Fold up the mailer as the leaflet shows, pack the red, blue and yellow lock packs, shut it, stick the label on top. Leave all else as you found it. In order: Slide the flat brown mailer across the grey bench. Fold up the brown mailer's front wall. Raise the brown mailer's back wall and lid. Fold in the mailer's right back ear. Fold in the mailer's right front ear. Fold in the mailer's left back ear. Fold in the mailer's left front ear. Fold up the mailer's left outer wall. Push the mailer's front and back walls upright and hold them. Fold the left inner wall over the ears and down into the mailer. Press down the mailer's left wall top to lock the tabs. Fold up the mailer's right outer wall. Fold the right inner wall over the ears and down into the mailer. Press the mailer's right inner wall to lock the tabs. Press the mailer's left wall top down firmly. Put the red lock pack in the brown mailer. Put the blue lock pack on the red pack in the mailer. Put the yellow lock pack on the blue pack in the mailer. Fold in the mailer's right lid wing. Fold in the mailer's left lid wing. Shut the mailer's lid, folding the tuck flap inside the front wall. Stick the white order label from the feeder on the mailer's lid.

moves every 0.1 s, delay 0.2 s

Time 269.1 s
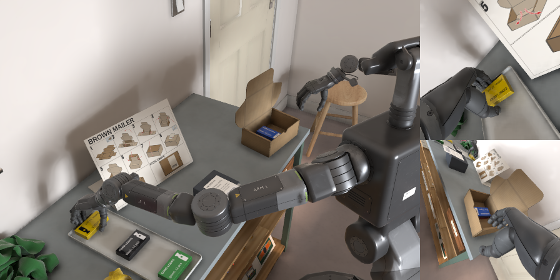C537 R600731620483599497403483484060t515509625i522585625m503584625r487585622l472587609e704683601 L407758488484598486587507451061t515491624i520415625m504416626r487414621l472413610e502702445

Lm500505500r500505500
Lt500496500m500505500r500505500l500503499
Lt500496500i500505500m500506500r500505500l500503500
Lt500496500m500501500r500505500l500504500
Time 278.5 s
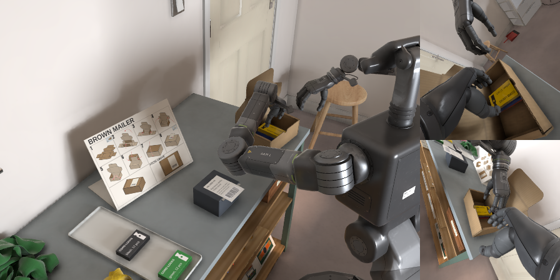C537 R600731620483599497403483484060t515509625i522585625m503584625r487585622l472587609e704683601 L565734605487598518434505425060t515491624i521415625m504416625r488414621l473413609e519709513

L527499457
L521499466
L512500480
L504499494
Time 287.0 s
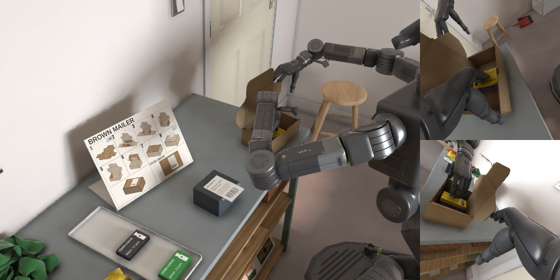C537 R577733660467593482419463455096t515487623i521606624m504606625r487607621l473601604e681696650 L560746593497600493468493406096t515512623i521394624m504393625r488393621l472395602e541712499

Re496518495
Re495518495
Re495516494
hold
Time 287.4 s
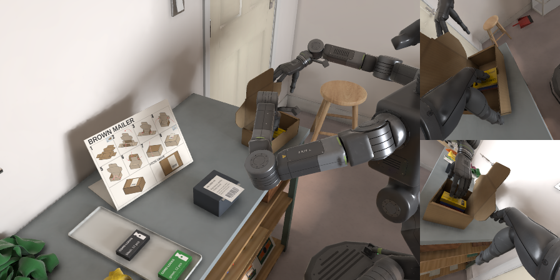C537 R577733660467593482419463455096t515487623i521606624m504606625r487607621l473601604e680703648 L560746593497600493468493406096t515512623i521394624m504393625r488393621l472395602e541712499

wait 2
Lm499507502
hold
R507499497
R518500492 Lm500507502
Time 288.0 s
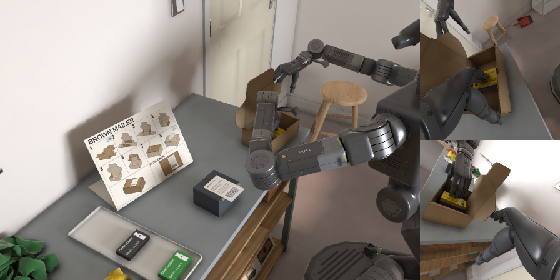C537 R577733660467593482419463455096t515487623i521606624m504606625r487607621l473601604e679705647 L560746593497600493468493406096t515512623i521394624m504393625r488393621l472395602e541712499

R525501486500501499500
R526500481
R520499476500502499500
R515499472
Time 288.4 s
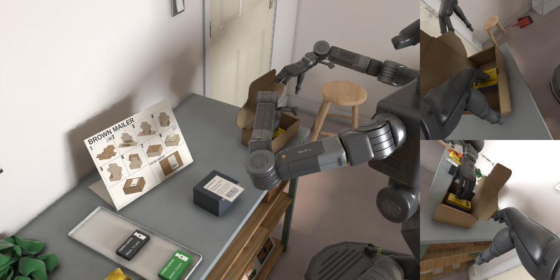C537 R585733656468593483418464456096t515487623i520606624m504606625r487607621l473601604e689708649 L560746593497600493468493406096t515512623i521394624m504393625r488393621l472395602e541712499

R508499469500503500500
R502498468500506500500i502501500
R496497468500511499500i503503499
R491496468500515499500e507490504
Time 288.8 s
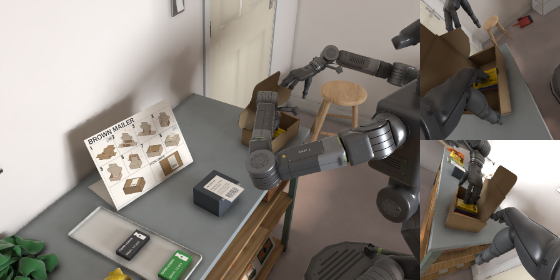C537 R589733645467593485416464460096t515487623i519603625m504606625r487607621l473601604e698710649 L560746593497600493468493406096t515512623i521394624m504394625r488393621l472395602e541712499

R486496470500517499500i503504499
R482496473500518500500i503505498
R480496477500519500500i503505498
R481497481500520500500i502505498
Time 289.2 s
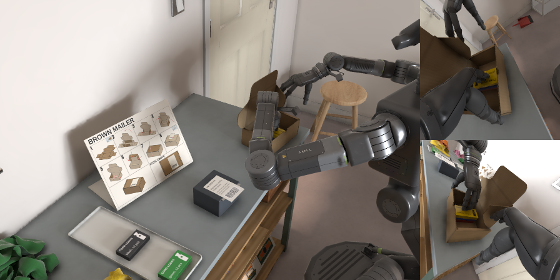C537 R583732633466594493408466483096t515487623i522605624m504606625r487607621l473601604e699706650 L560746593497600493468493406096t515512623i521394624m504394625r488393621l472395602e541712499

R482498485500520500500
R483499488500520500500i500502499
R483500490501521500500i499501500
R483500492501521500500m500502499
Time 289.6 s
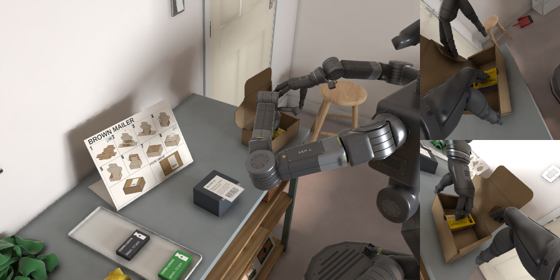C537 R577732628466594501406466505096t515487623i523608623m504605626r487606621l473601604e691708649 L560746593497600493468493406096t515512623i521394624m504394625r488393621l472395602e541712500

R483501493501521500500i499500500r501502500e468509489
R483501494500520500500i499499500
R491500497500511500500r501503500
R503499503500496500500i500499500m500502500
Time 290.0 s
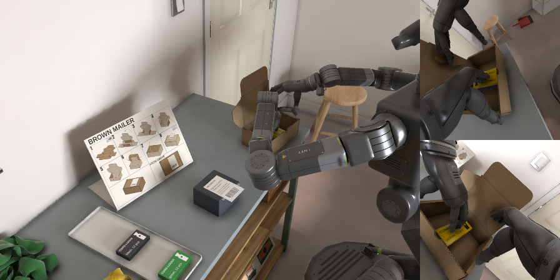C537 R571732625467594511411466530096t515487623i522607623m504606625r487605622l473601604e679713645 L560746593497600493468493406096t515512623i521394624m504394625r488393621l472395602e541712500

R513498509501484500500i500499501
R516498511501479500500r500503499 Lm500507501
R517499511500478500500
R517499512500478500500m500500501
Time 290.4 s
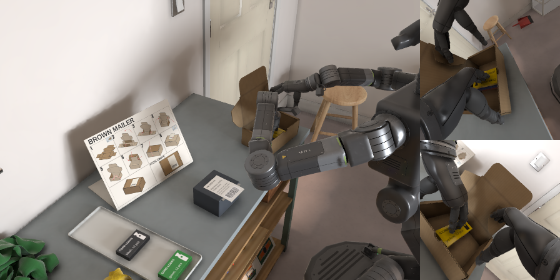C537 R574732626466594507408465518096t515487623i521606624m504607625r488607622l473602604e685711647 L560746593497600493468493406096t515512623i521394624m504394625r488393621l472395602e541712500

R518500514500478500500
R519499517500479500500
R519501520500479500500r500499500 Lm501506502
R520501524499479500500m500500499
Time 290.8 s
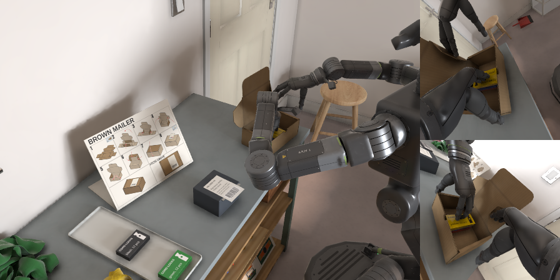C537 R582732631466594496407466488096t515487623i521606624m504607626r488608621l472602604e696705651 L560746593497600493468492406096t515512623i521394624m504394625r488393621l472395602e541712500

R518502528499479501500
R516502532499479501500
R510501524500483501500 Lm500506502
R505500512
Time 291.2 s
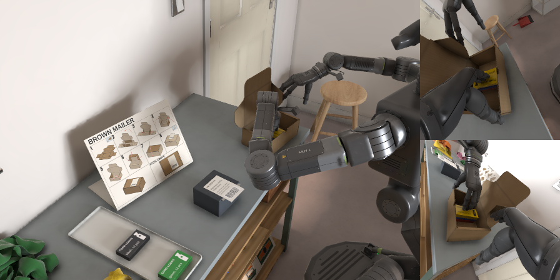C537 R588733642467593486414464463096t515487623i521606624m504607625r488607621l472602604e700705651 L560746593497600493468492406096t515512623i521394624m504394625r488393621l472395602e541712500

R502500503500497500500
hold
hold
R500499500
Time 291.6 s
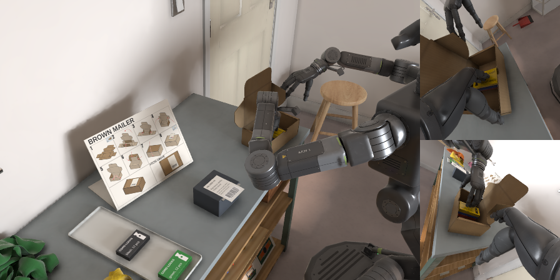C537 R589733643468593484416464459096t515487623i521606624m504607625r488607621l472602604e699706650 L560746593497600493468493406096t515512623i521394624m504394625r488393621l472395602e541712500

hold
Lm500505502
hold
R505499496500501499500 L501500497497500500500
R518498485502505495500 L496483490498500500500
R530497474504510491500 L489468480501499499500
R536496466505512489500e532475505 L480464469507497498500t500499500m500499500e497478457
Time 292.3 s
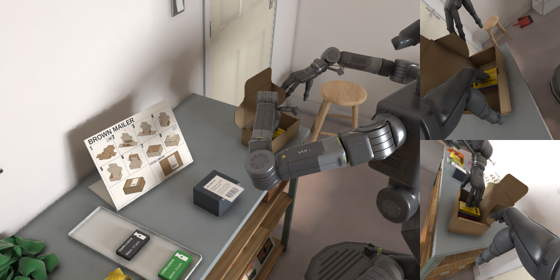C537 R590733642469594484415465460096t515487623i521606624m504607625r488607621l472602604e701705651 L560746593497600493468492406096t515511623i521394624m504394626r488393621l472395602e540711499

R530497463504512488500 L473474459512496496500t499503500m500496499
R512498463504510487500 L467488455515494495500m500496498
R492499463504508485500 L463496456516494495500t500503500
R474499464504506485500 L458501460516495495500t500501500m500499499
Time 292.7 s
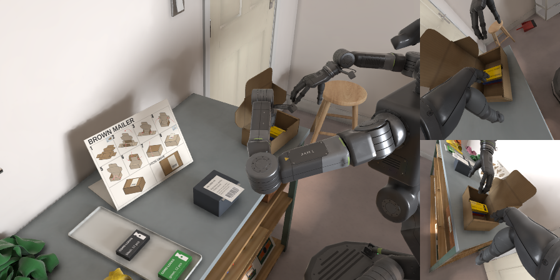C537 R602732628483599495405483473096t515487623i521606624m504607625r488607621l472602604e709697652 L550735579502600506472507404096t515511623i521394624m504395626r488393621l472395602e541703477

R465501466503505485500 L453501465516496496500m500499500
R461507470503504487500e433489490 L449502474516498496500
R464514475502503489500e441494487 L447502487514500497500
R471520483502501494500e457501487 L449500506510503498500
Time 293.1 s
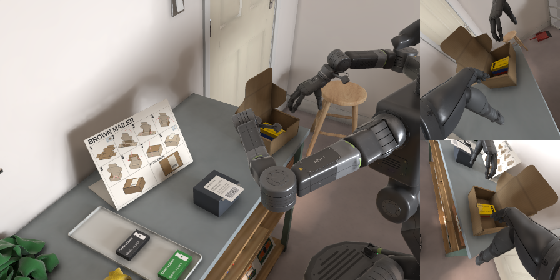C537 R593733617501600500402501479096t515487623i521606624m504607625r488607621l472602604e685692651 L535735567506597525478526406096t515512623i521394624m504394625r488393621l472395602e548694458

R478523491501500497500 L454498523505506499500
R484524496 L459495535502507500500
R489523497500500499500 L471495541500507500500e483521564
R496518498 L495495545499507501500
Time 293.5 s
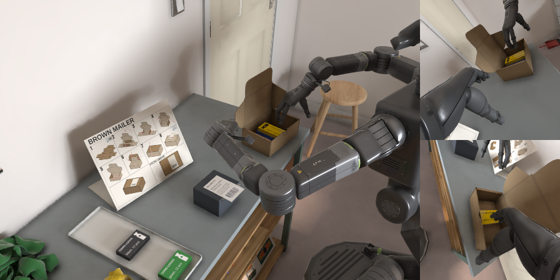C537 R581742611510599502402510481096t515487623i521606624m504607625r488607621l472602604e672694647 L513735572511592537474538411096t515512623i521394624m504394625r488393621l472395602e544705472

R500511498 L513495542499506501500
R503507499 L515496526500503501500
hold
Rm500500501 L501499501
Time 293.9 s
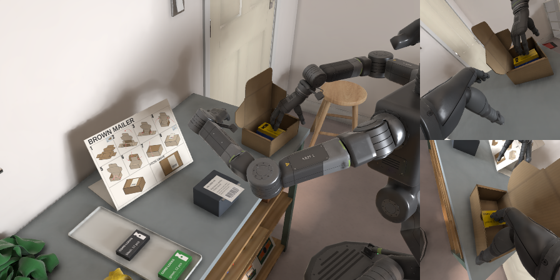C537 R579746610509600502402509481096t515487623i521606624m504606624r488607621l472602604e671696646 L514734587514593535467538413096t515512623i521394624m504394625r488393621l472395602e540708489

Rm500500502
hold
hold
hold
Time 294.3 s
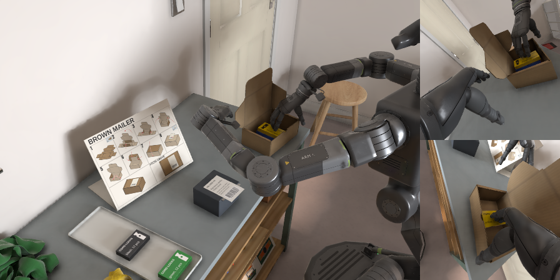C537 R579746610508600502402508481096t515487623i521606624m504606625r488607621l472602604e671697646 L514734587514593535467538413096t515512623i521394624m504394625r488393621l472395602e540708489

L502498501
hold
hold
Rm500502501
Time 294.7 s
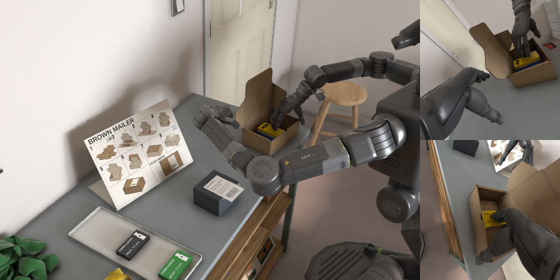C537 R579746610508600502402508481096t515487623i521606624m504606626r488607621l472602604e671697646 L514733588513593535467538413096t515512623i521394624m504394625r488393621l472395602e540708489

hold
L501499500
L505499493
L511499482
L517498476499499500500
L522497478
Rm500503500 L527498485499498500500
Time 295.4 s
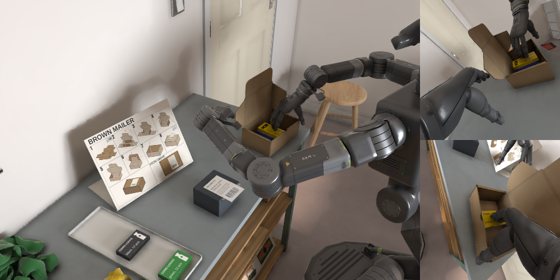C537 R579746610508600502402508481096t515487623i521606624m504606626r488607621l472602604e671697646 L517733582513593535468538413096t515512623i521394624m504394625r488393621l472395602e541708481

L531498490
L532497497499496500500e505487477
L533497503499493500500i502499500
L532497510499489501500
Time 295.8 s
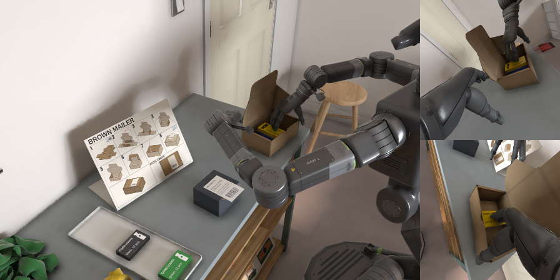C537 R579746610508600502402508481096t515487623i521606624m504606625r488607621l472602604e671697646 L527733578512593535470537412096t515512623i519396625m504394625r488393621l472395602e544704471

L531497514499486500500i503496499
L527496519500483500500
L525496523500481500500i502495498
L520496524500480500500
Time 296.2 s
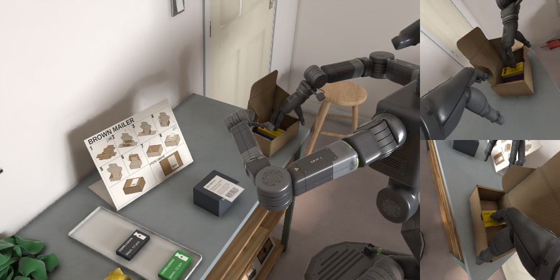C537 R579746610508600502402508481096t515487623i521606624m504607625r488607621l472602604e671697646 L539732582505594534488535407096t515512623i521396625m504394625r488393621l472395602e544700468

L516497523500480500500i502495498
Rm500501501 L512499521500480500500
L510500520500480501500i501494498
L508500519499479501500i500496499
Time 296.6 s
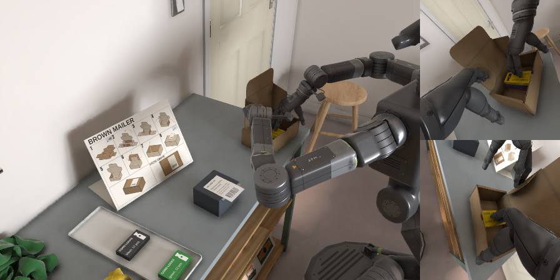C537 R579746610508600502402508481096t515487623i521606624m504607625r488607621l472602604e671697646 L545731589497594535510535407096t515512623i522396625m503395626r488393621l472395602e543704474

L506500519499479501500i499497499m501498500
L505501519499479500500
Rm500500501 L504501518500479500500m500498499e501519539
L501501509500490501500r500499500
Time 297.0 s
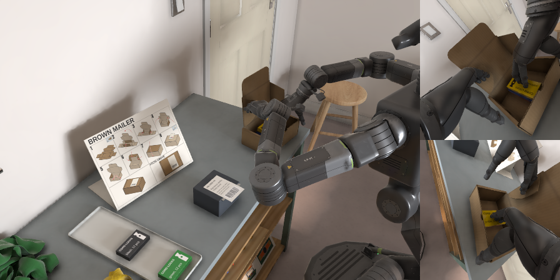C537 R579746610508600502402508481096t515487623i521606624m504607625r488607621l472602604e671697646 L548732597487594532537534414096t515512623i522392624m504394626r488394622l472395602e542713487

L497499497499505501500r500498500
Rm500499501 L493499486499517501500i500501500
L493498482500521500500i500502501m500499500
L492498481500522500500
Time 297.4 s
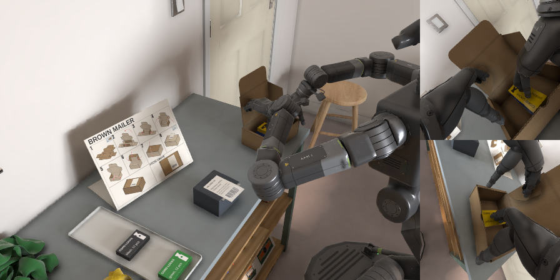C537 R579746610508600502402508481096t515487623i521606624m504608625r488607621l472602604e671697646 L548732597486594532537534414096t515512623i521393624m504393625r488393622l472395602e542712486

L491498482500521500500
Rm500499500 L489499481500521500500r500501500
L487499480500521500500r500501500
Rm500498501 L483500479500521500500m500500501
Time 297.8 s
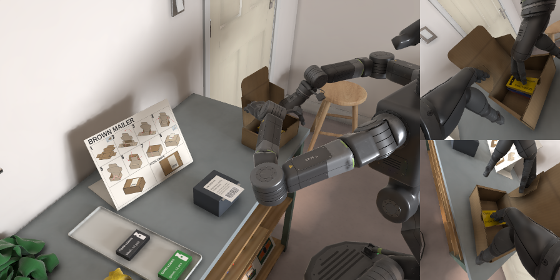C537 R579746610508600502402508481096t515487623i521606624m504607625r488607621l472602604e671697646 L545732590496594534511535407096t515512623i522394624m504393625r488393622l472395602e543703473

L480501478501521500500i499500500m500501500
R503505500 L475501479501521499500m500501500
L473502481501521499500
L480501488501517499500
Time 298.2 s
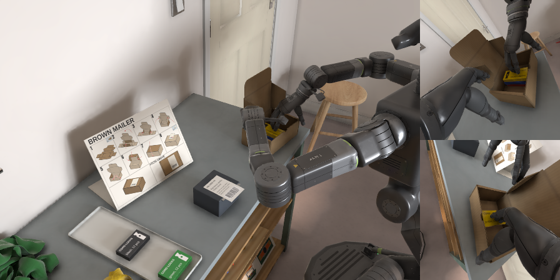C537 R579746610508600502402508481096t515487623i521606624m504607625r488607621l472602604e671697646 L538732581505594535485535408096t515512623i521394624m504394625r488393622l472395602e544699467

L491500495501509500500
hold
hold
Rm500498502
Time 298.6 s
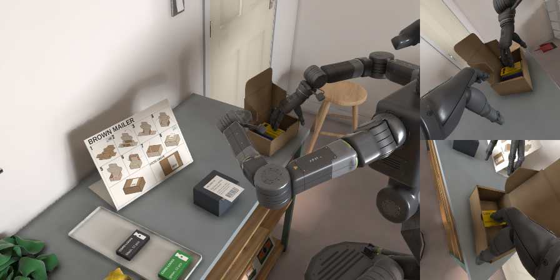C537 R579746610508600502402508481096t515487623i521606624m504607625r488607621l472602604e671697646 L532733578511593535471536411096t515512623i521394624m504394625r488393622l472395602e544701469

R506501500500500498500 L501494500501498500500t500496501i500503501m500504500r500504500l500503502
R516486501499499502500 L502481499506493499500t500491501i500509501m500510500r500509500l500507504
R525474504498498506500 L502467499510488499500t500487501i500511501m500513500r500511500l500509505
R531469510497495510500m500499500 L504459499513485499500t500487500i501512500m500512500r500511500l500509504
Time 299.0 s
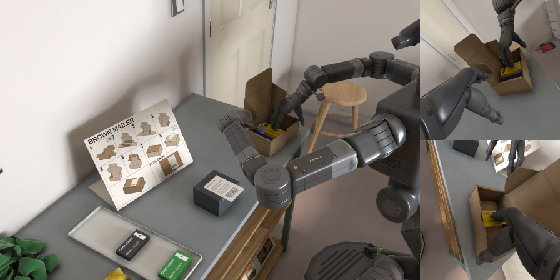C537 R581746610507600502402507480096t515487623i521606624m504606626r488607621l472602603e673697647 L532730579510592537475539411094t515508624i520399625m504398625r488398622l472398604e544699467

R531478516496493512500m500501499 L505457500513485499500t500488500i501511500m500512500r500511500l501510504
R529491523495491513500 L504459501513484498500t500488500i500511500m500512500r500511500l501508502
R525499526495490512500m500501499 L503461504513484499500t500493500i500510500m500510500r500511500l500508501
R521503525496491511500 L503467508511486500500t500495500i500504500m500505500r500505500
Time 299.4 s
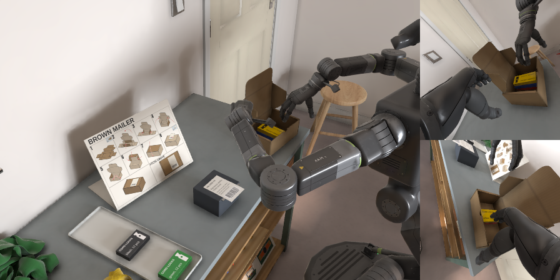C537 R590737614493600498404493474096t515487623i521606624m504606626r488607621l472602603e692697652 L533716579504585552491552415066t515494624i521413626m504412625r488411622l472409609e547692458

R519502522496492510500 L504470510510488501500t500499500m499500500r500504500l500504500
R517502520496492509500 L505473512509489501500t500490499i500504499m500502499
R516503518496492508500e524508498 L507475514508489501500t500498500i500502500m500502500l500502500
R514503517497492507500 L507476517508490502500t500493500i500505500m500503500
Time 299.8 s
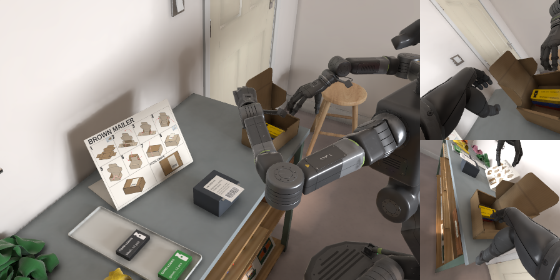C537 R597737623480597491410478463096t515487623i521606624m504606625r488607621l472602603e706702651 L533704582493577563506564423054t515487624i521419626m504419625r488419622l473417609e548689457

R510504517497492507500 L506476518508489502500t500503500i500499500m500500501e492525520
R502506518496489507500 L505472522510487503500t500503500i500499500e490537532
R493508518496487507500 L505468525511484503500e489546545
R486509516496485507500 L506465527512483504500
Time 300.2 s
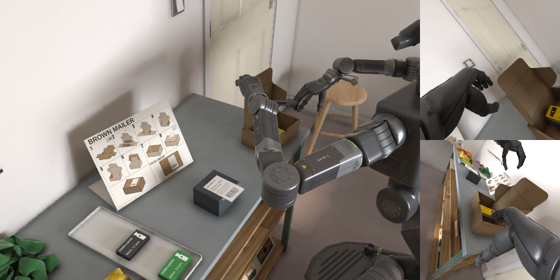C537 R601739631471594482418466454096t515487623i521606624m504606625r488607621l472602603e711706650 L536693590480568570516573433048t515484624i521421625m504421625r488420622l472418609e545698465

R482510516496484506500 L508466530512483504500
R481512514496484506500 L512473537512484504500
R482513511496486505500 L516480545512485505500
R487514505498492503500 L519492551510487506500
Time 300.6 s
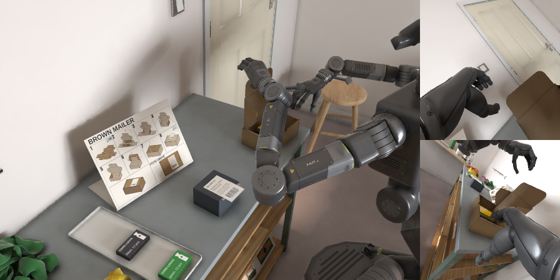C537 R595743637468590470433456440096t515487623i521606624m504606625r488607621l472602603e698714648 L537680602461556574525583450050t515486624i521421625m504421626r488420622l472418609e542714490

R492514499 L521499553509490506500e522527575
R496512496 L523504554508491506500e527522565
R497509496 L521504548507493505500e527516555
R499505498 L514503529504495504500
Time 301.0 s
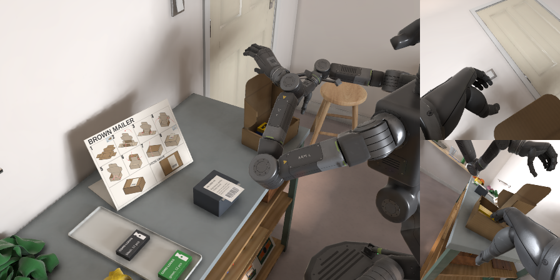C537 R591748638468588466439453437096t515487623i521606624m504606625r488607621l472602603e691717646 L543678620449545573526589464050t515486624i521421625m504421626r488420622l472418609e550725519

hold
hold
R499503498501499499500i499498501m500497501
hold
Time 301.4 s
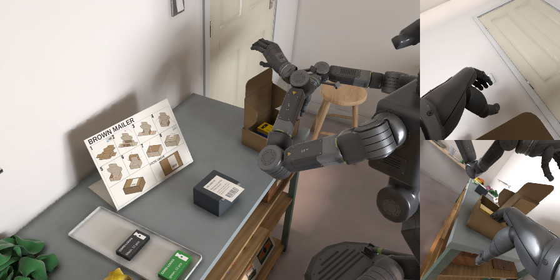C537 R590749637467588466439452437096t515487623i521607624m504608625r488607621l472602603e691717645 L548679631442539572524592469050t515486624i521421625m504421626r488420622l472418609e555728528

Ri499497501
Rm500497501
Ri500498501
Rm500497501
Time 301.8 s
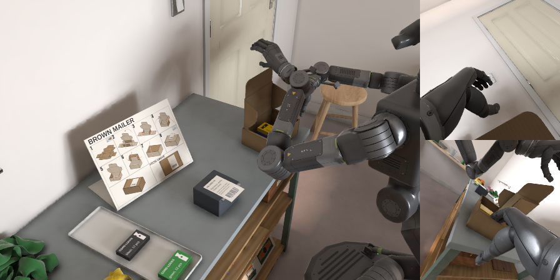C537 R590749637466587465440452436096t515488623i521606624m504607625r488607621l472602603e690717645 L547679630443539572524592469050t515486624i521421625m504421626r488420622l472418609e555728528

L498499498
hold
Ri500497501m500497501 L499499498
Rm500496501
hold
Rm499496502
L500503498
L501509498
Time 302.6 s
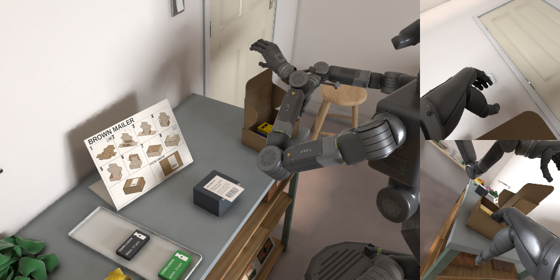C537 R590749637466587465440451436096t515488623i521606624m504607625r488607621l472603603e690717645 L547679630443539572524592469050t515486624i521421625m504421626r488420622l472418609e554728527

L501513498500499500500
Rm500496501 L502515498
Ri499497501 L505512496500499500500
L508508493
